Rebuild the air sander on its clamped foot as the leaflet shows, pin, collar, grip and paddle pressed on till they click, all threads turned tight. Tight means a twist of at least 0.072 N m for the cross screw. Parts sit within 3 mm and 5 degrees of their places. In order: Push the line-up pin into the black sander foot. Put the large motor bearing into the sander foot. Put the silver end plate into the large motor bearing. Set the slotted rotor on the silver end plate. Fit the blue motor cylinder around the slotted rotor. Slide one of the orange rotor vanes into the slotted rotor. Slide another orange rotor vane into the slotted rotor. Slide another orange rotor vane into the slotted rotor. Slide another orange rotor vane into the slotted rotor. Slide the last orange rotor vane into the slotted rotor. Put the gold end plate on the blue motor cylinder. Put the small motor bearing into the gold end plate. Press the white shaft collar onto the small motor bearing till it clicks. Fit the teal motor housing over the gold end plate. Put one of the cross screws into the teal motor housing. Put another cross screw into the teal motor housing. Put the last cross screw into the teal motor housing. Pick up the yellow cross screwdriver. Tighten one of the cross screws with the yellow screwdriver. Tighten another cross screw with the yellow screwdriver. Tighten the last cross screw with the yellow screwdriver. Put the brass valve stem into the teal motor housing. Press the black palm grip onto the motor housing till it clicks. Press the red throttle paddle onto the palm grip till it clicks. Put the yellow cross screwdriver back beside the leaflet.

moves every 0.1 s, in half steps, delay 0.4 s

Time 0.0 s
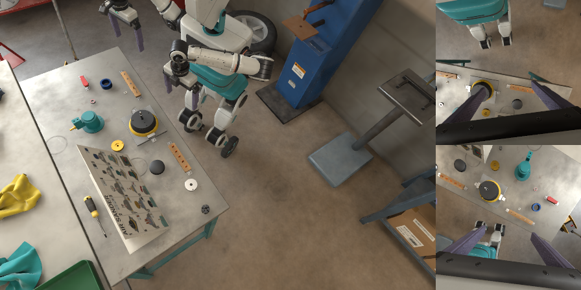C562 R418713483500600500419500559128e414671554 L479731422500600500581500441128e553677422

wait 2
L499500496496502501500
L496498489493506505500
L491496482490508508500
L489494477487512510500
L486490471481516512500
L481484464475520514500
L477478459470524516500
L471470455465528516500
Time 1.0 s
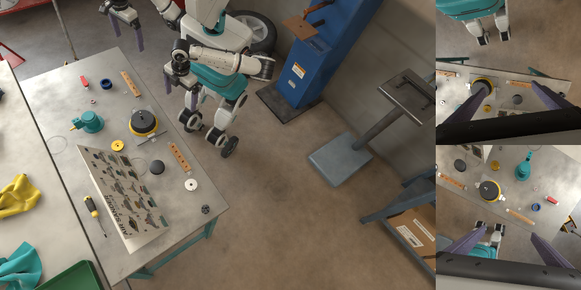C562 R418713483500600500419500559128e414671554 L478731419495600494578500437128e554677422

L468460452460532518500e528492506
L464448452454534520500e535492507
L461434455451538522500e538498504
L452422461448542525500e541502501
L447414469445542529500e545504499
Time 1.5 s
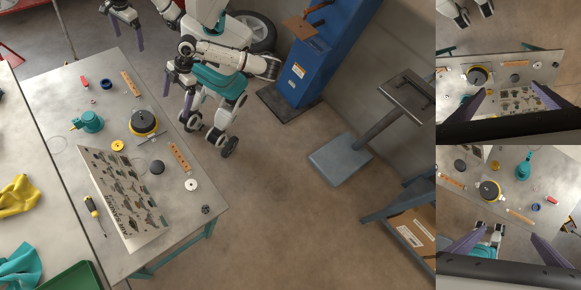C562 R418713483500600500419500559128e414671554 L471725409478593471562491422128e559677422

L448412482446540532500e545508499
L451418496455538533500e544512497
L454430510466536533500e541516494
L460444518477536533500e538518493
L465458525485536534500e536522492
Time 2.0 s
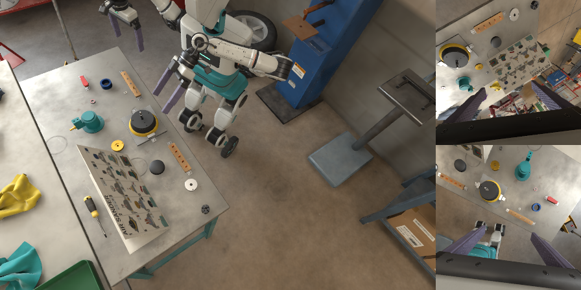C562 R418713483500600500419500559128e414671554 L458705398442562447536461415128e569676423

L471468529491534532500e531522492
L475472536490536528500e527522491
L481474544480540525500e523520493
L487480559467546520500e521518494
L494492578454550514500e517514495
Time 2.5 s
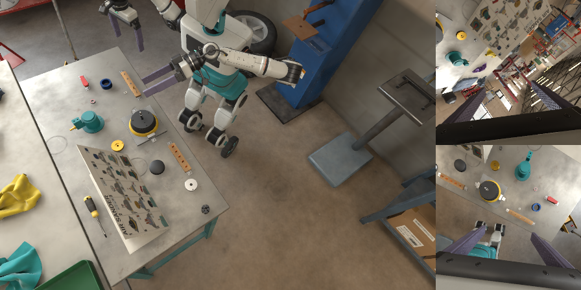C562 R418714483500600500419500559128e414671554 L447688402412526460522449417128e580680422

L505508593444552511500e516512496
L519532607440556507500e514512497
L533558610436558502500e514510497
L546584609429560496500e510508498
L556600596426558493500e507504501
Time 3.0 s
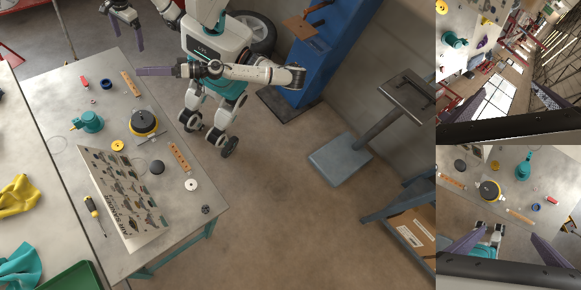C562 R418713483500600500419500559128e415671554 L444684419400503498500427431128e586685420

L561610577422554494500
L563614557421552495500
L568616535422552492500
L571616517425552491500
L574614496431550489500e498498501
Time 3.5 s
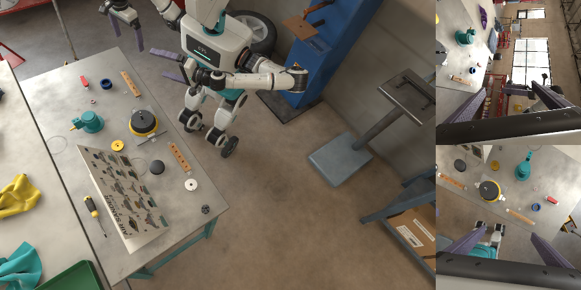C562 R418714483500600500419500559128e414671554 L456705447413519545478403498128e589688420

L578608480435548487500e498498501
L579600466438546484500e499496503
L580590457443544482500
L576578448449542480500
L573564441453538480500
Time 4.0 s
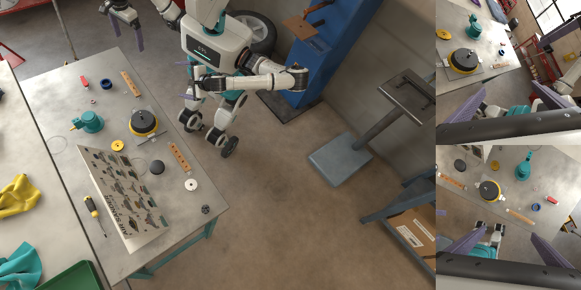C562 R418714483500600500419500559128e414671554 L475736452441561553490429570128e590687421

L570554438458536480500
L564542440461532479500
L558532440466528479500
L551524443469524482500
L543516451474520484500e499500498
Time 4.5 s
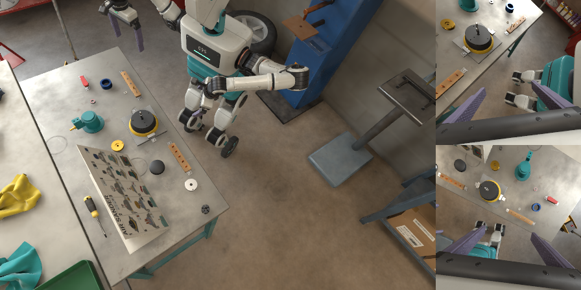C562 R418713483500600500419500559128e415671554 L497758438471590532517471594128e590687422

L537512457479516485500
L531508464482514488500
L523504471487510490500
L516502481491506493500
L510502487494504496500
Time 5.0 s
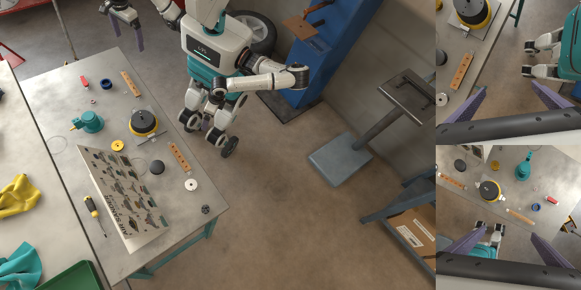C562 R418713483500600500419500559128e415671554 L511766423492599509537494593128e590686422

hold
L500500500499500498500
hold
hold
hold
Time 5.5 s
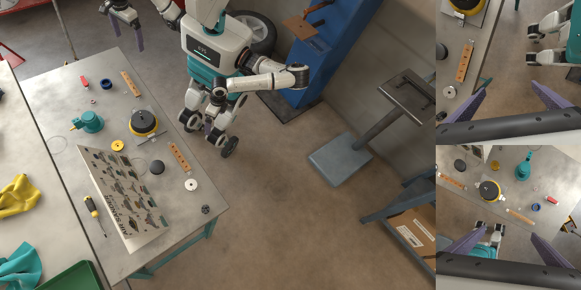C562 R418713483500600500419500559128e414671554 L516767417499600500544500590128e590685422

hold
R496500500498500501500
R491500499495498504500
R487500499493498505500e504498516
R482500498491496506500e508496520
R478500498490496506500e506498526
R471500498487494510500e506500530
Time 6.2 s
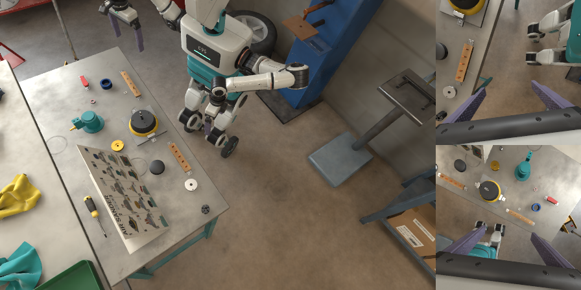C562 R418713483500600499419500559128e414671554 L516767417500600500544500590128e590685422

R467500498486492512500e508500536
R465498499484492513500e509502539
R461496500482490514500e509504544
R455496501481488516500e508506548
R453494501480488519500e510508552
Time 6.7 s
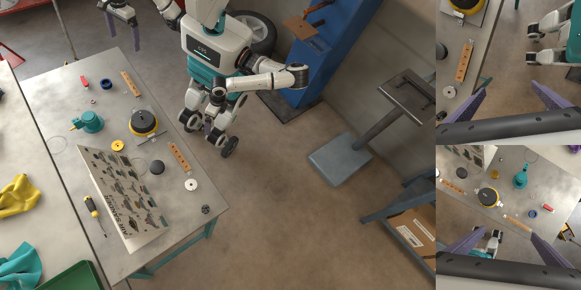C562 R412714482494599490417500556128e416671560 L516767417500600500544500590128e590685422

R453494501478486522500e511514554 L500500500
R453494501479482523500e511518556
R453492501477480524500e512522558
R455492501478478526500e510526558
R461492498477476529500e508532557
